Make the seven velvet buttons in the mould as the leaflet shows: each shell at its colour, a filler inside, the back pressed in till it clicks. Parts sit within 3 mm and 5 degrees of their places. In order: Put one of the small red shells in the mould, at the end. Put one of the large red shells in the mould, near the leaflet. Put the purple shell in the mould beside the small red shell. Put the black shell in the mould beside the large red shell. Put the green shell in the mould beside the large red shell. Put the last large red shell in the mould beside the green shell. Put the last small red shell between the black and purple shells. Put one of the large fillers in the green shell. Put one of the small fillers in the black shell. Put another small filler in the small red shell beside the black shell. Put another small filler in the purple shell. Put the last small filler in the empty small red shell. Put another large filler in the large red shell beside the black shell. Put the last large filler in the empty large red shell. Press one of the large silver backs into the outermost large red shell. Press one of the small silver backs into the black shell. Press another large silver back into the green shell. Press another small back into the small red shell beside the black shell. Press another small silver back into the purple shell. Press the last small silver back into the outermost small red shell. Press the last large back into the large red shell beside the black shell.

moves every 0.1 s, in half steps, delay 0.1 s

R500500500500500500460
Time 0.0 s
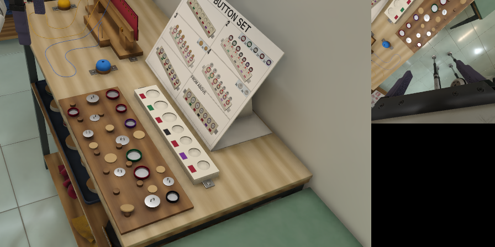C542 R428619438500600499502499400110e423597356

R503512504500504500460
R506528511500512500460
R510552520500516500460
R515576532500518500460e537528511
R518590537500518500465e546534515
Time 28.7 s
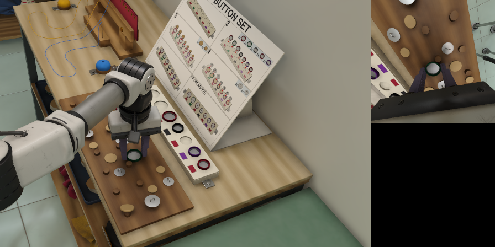C542 R479692426500600500405500470037e433625348

R503458516500496500500
R513456544500494500500
R521466571500492500500
R526484585500492500500
R527496588500492500500
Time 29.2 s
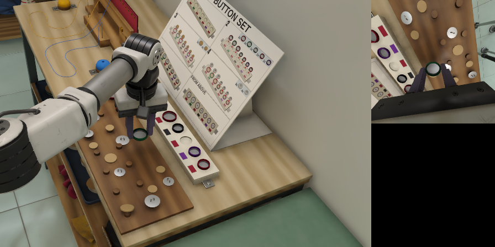C542 R483683439499600500407500464037e441622359

R527500588500492498500
R527500588500492498500
R527500588502492500500
R524500585502492500500
R522502577502492498500
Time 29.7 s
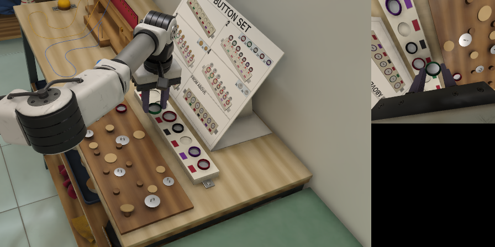C542 R490683463499600500409499458037e453623381

R518506559500492498500
R512512538500494500500
R506510519
hold
hold
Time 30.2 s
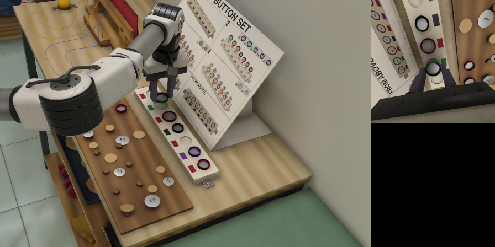C542 R493685472500600500411500454037e456625390

hold
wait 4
R500518500
R500534500
R500532502
R500518502500500500510
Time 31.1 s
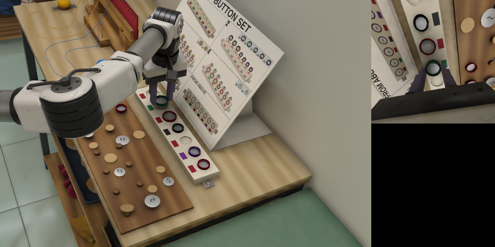C542 R493690472500600500411500454037e456627390

R500506500500500500507
hold
hold
hold
hold
